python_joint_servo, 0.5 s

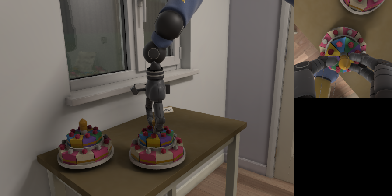R joints 132 1 -146 104 -32 30 -105, 757 4 126, 2 -3 -100, 37 -93 4, 28, tips 0 -26 158, 15 24 160, -15 25 160. Torso joints 591. Base. Camera 595 790 441, 23 -94 -25, -97 -23 -4
arm.servo_j([2.310, 0.017, -2.553, 1.808, -0.556, 0.519, -1.838])
arm.gripper.move(0.028)
arm.move_thumb(0.000, -0.026, 0.158)
arm.move_index(0.015, 0.024, 0.160)
arm.move_middle(-0.015, 0.025, 0.160)
torso.move(0.591)
base.move(0.000, 0.000, 0.000)

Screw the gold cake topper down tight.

arm.servo_j([2.295, 0.062, -2.516, 1.827, -0.588, 0.474, -2.729])
arm.gripper.move(0.027)
arm.move_thumb(0.000, -0.024, 0.158)
arm.move_index(0.015, 0.023, 0.160)
arm.move_middle(-0.015, 0.023, 0.160)
torso.move(0.592)
